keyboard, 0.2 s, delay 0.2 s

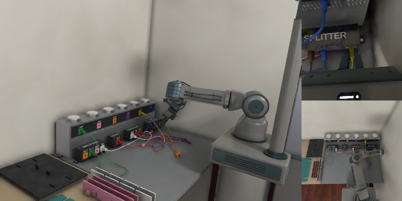R 125 532 1667, -43 86 28, 55 0 83, 12. Camera 573, 2 22 98, 100 -8 0

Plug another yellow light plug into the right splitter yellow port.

> d1 z18
